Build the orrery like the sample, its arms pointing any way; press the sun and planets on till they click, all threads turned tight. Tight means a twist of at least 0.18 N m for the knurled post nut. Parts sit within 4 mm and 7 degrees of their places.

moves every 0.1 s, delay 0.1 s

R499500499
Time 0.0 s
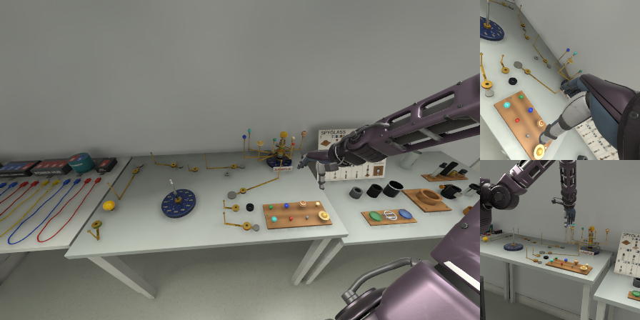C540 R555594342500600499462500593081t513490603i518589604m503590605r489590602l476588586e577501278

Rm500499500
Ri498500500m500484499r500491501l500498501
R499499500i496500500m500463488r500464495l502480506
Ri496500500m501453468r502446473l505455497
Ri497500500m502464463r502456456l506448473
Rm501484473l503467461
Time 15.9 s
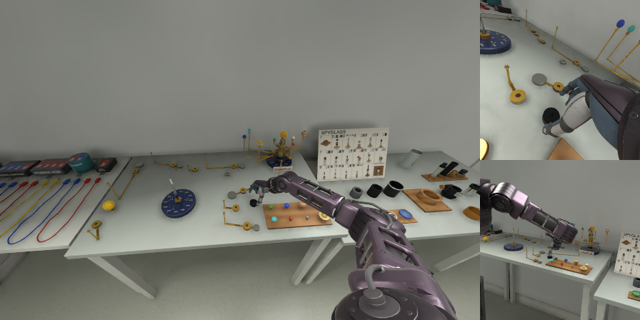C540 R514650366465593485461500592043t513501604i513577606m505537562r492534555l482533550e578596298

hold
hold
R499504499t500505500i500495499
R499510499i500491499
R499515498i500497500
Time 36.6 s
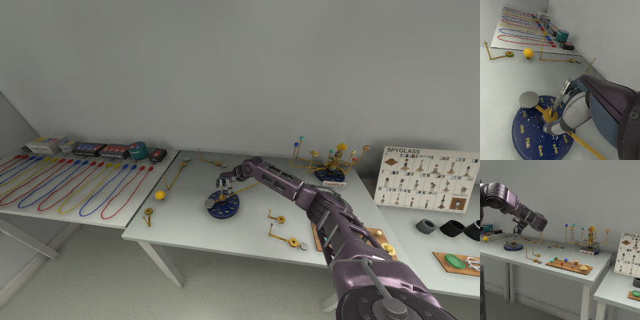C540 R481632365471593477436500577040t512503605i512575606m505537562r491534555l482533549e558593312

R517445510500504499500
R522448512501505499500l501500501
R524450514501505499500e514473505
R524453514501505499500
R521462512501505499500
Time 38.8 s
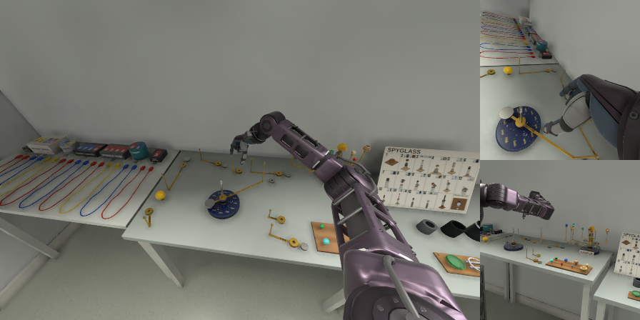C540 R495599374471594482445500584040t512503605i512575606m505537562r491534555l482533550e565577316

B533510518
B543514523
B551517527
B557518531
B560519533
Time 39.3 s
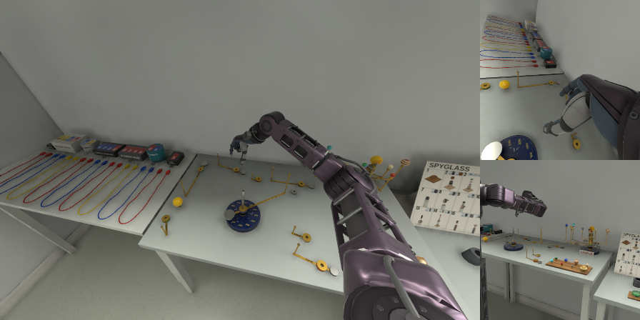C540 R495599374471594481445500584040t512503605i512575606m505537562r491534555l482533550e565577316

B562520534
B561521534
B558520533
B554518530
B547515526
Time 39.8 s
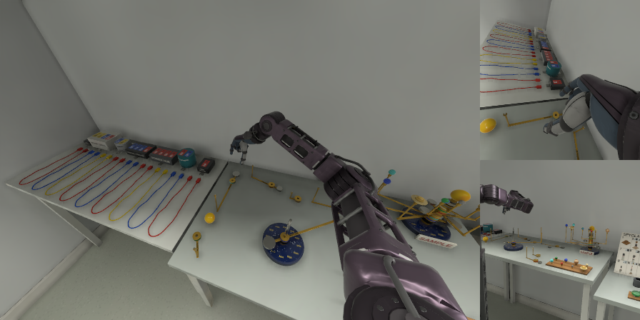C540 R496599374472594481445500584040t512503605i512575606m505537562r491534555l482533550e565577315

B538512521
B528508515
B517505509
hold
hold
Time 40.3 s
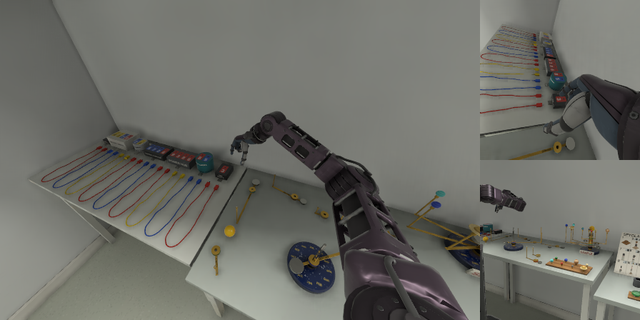C540 R496599373472594481445500584040t512503605i512575606m505537562r491534556l482533550e566577314

hold
hold
hold
hold
hold
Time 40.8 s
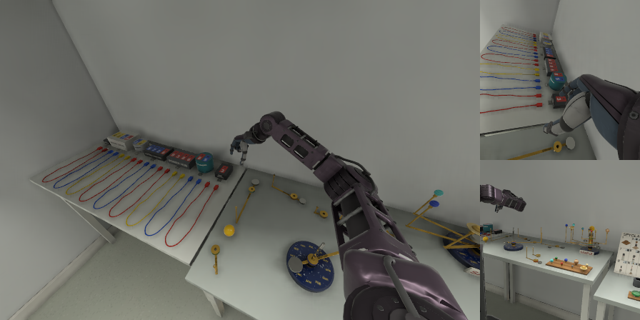C540 R496599374471594481445500584040t512503605i512575606m505537562r491534556l482533550e565577315

hold
R503505500500501500500
R507513503500502500500
R513524507501503499500
R518532510501504499500
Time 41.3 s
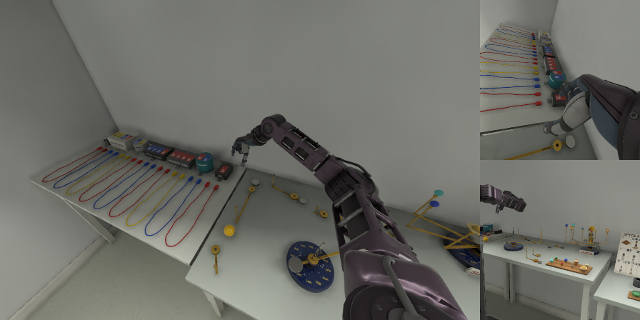C540 R498604375471594482447500585040t512503605i512575606m505537562r491534556l482533550e566579314

R523539512501505499500
R524542513501506499500
R523545513501506498500
R520547511501505498500
R517549509501504499500
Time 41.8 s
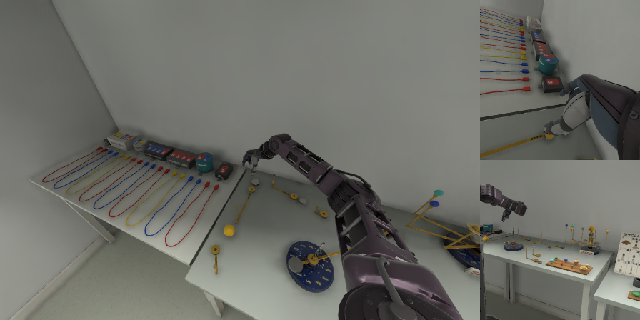C540 R508622382472595485454500589040t512503605i512575606m505537562r491534556l482533550e568584312

R514550507500504499500
R509548504
R505543502
R501532500501501500500
R500521499
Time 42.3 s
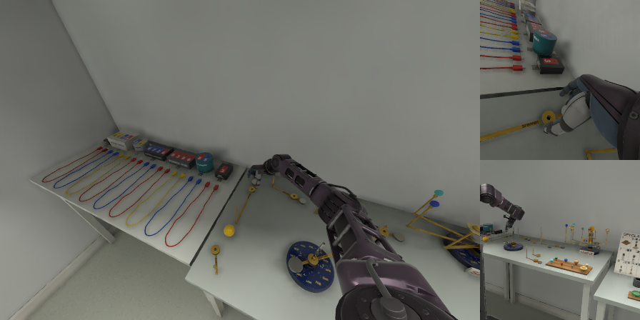C540 R514647385472595486458500591040t512503605i512575606m505537562r491534556l482533550e562594309

R500510499
hold
hold
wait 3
R499498499
hold
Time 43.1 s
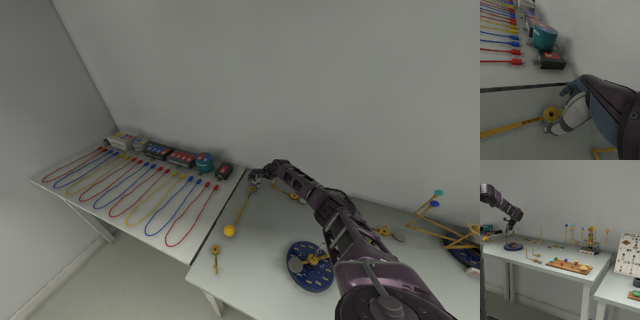C540 R514650385472595487459500591040t512503605i512575606m505537562r491534556l482533550e561595309

hold
R500499499
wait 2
R500505498t500503500i500497500
R500512498
R500517498
R500516499t500503500i500497500
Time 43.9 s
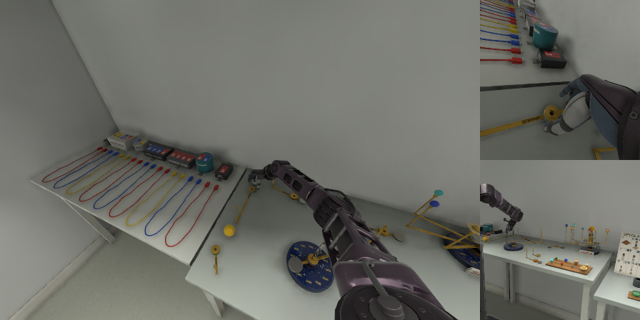C540 R514653385472595487458500591037t512505605i512573606m505537562r491534556l482533550e560597309

R499512498i500497500
R500507498t500503500
Rt500503500i500497500
Rt500503500i500496500
R499499499t500503500
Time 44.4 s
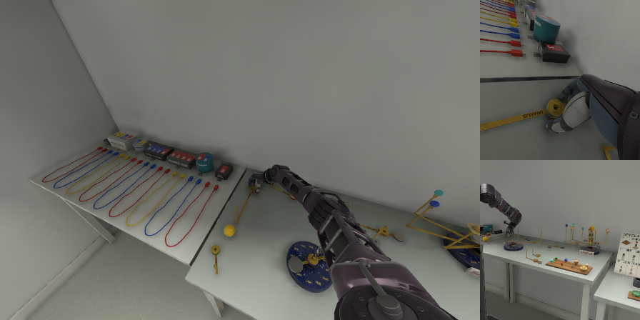C540 R514657384472595487459500591030t512509605i512568606m505537562r491534556l482533550e558598309

Rt500504500i500495500
Rt500504500i500494500
Rt500504500i500494500
Rt500504500i500493500
Rt500505500i500493500
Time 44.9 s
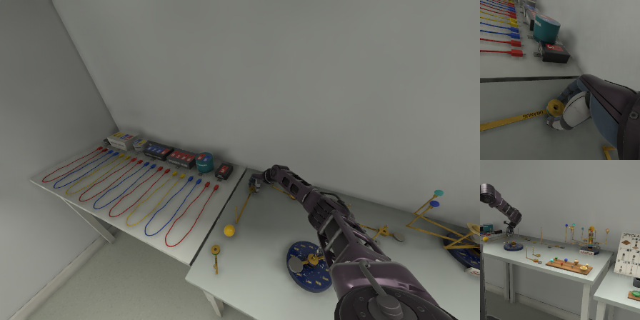C540 R514657384472595487458500591021t512515605i512560606m506537562r491534556l482533550e558598309

Rt500505500i500493500
Rt500502500i500497500
Rt500506499i501492498m500500499
R500496499t501513497i502486496m500500497r500500497l500500498
R500488499t502518495i503482494
R499475497500496500500m500500497e512488502
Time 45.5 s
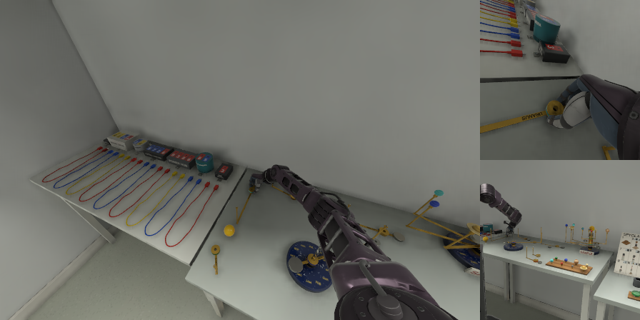C540 R514657384472595487459500591017t512517605i512556606m506537561r491534554l482533549e559598309

R497462494500490500500t502519495i503482494m500500497r500500498l501500498e515483504
R493455488500485500500r500500498
R489452480500482500500t501518496m500500497r500500498l501500498
R486453473500481500500
R484456467500481500500m500500498r500500498l500500498
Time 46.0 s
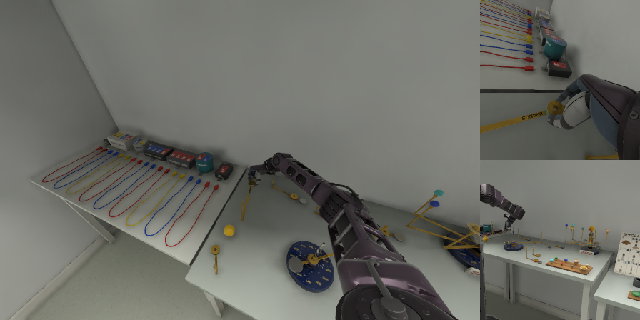C540 R511638379475595482441500581016t512518604i512556606m506537556r492534551l483533546e567590309

R482459463500481500500m500500498r500500498
R480460460500481500500
R479462459499481500500m500500498r500501498l500501498
R479464458499482501500
R479465458499482501500
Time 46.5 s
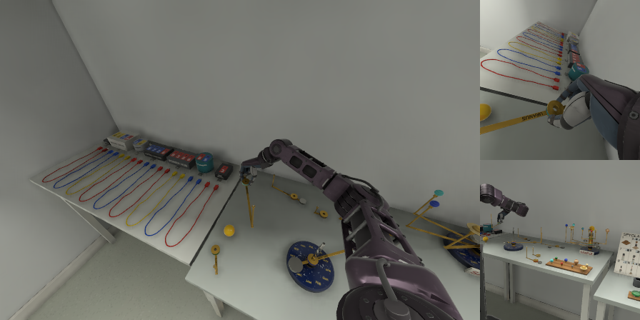C540 R503619361483595475419500558016t512518604i512556606m506537554r492534549l482534544e572585309

R479465458500482500500e503483505
R478465459500482500500m500501499r500501499l500501500e501479507
R480468461499483500500e500476508
R483474468499486500500e500477507
R488481477499490500500e500483505
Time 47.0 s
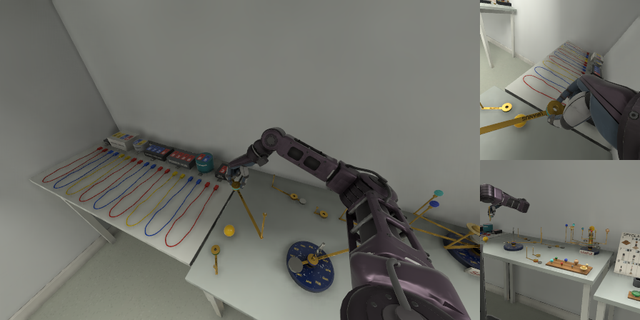C540 R494603342491595471405500532017t512518604i512556606m506538552r492536547l482535543e573575312

R492487486499494501500e499491503
R496494493
hold
hold
hold
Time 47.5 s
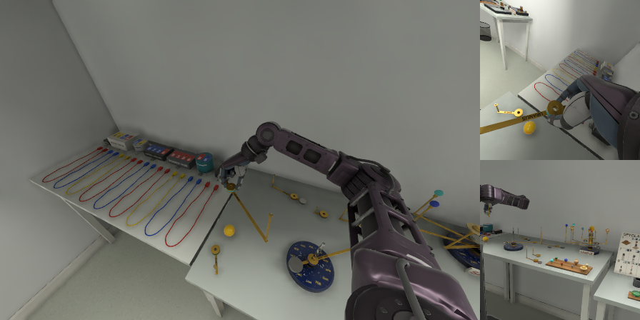C540 R491599337492595470403500526017t512518604i512556606m506538552r492536547l482535543e573573313

hold
hold
R499500499
hold
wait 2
B500499498
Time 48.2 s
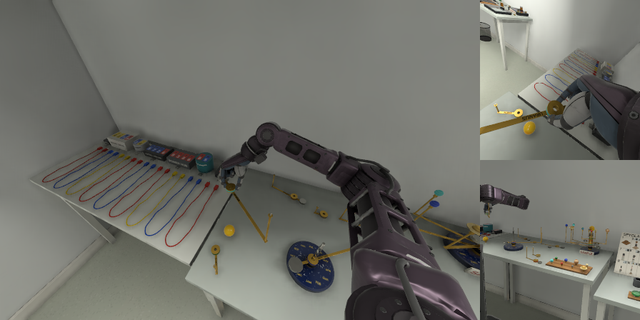C540 R491599337492595470403500526017t512518604i512556606m506538552r492536547l482535543e572573313

B501498490
B502495479
B502493467
B503490456
B504488447
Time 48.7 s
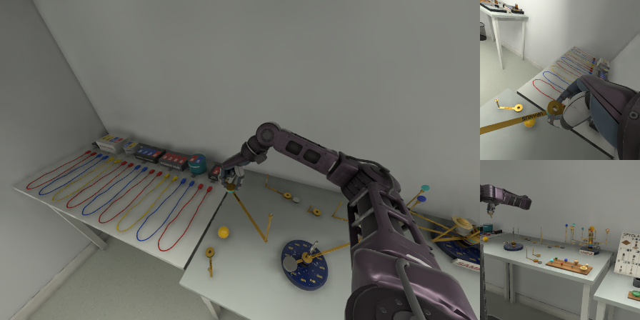C540 R491599337492595470403500526017t512518604i512556606m506538552r492536547l482535543e575573312

B504486439
B504484432
B505483427
B505483424
B505482421
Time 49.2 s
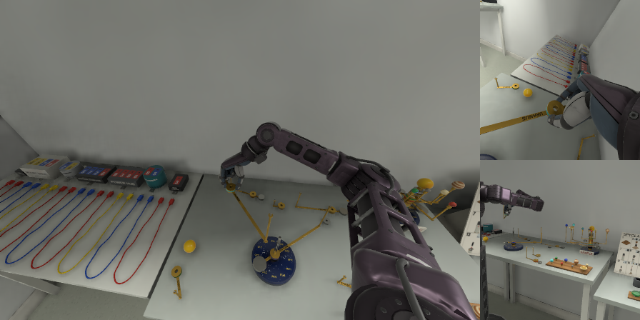C540 R491599337492595470403500526017t512518604i512556606m506538552r492536547l482535543e576573311

B505482420
B505482423
B505483425
B505484430
B505486436
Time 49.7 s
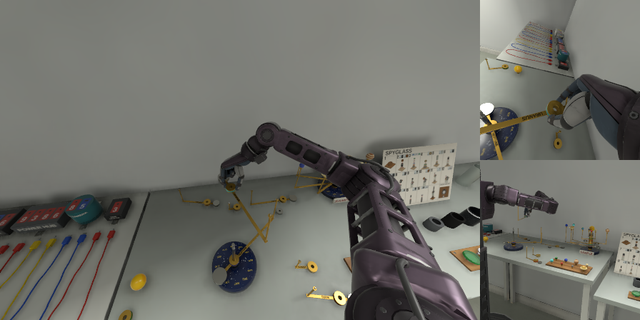C540 R491599337492595470403500526017t512518604i512556606m506538552r492536547l482535543e575573311

B504487444
B503489452
B502491463
B502494473
B501497485
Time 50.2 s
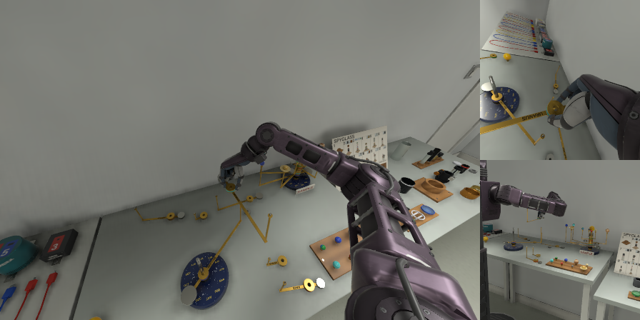C540 R491599337492595470403500526017t512518604i512556606m506538552r492536547l482535543e573573312

hold
hold
hold
hold
hold
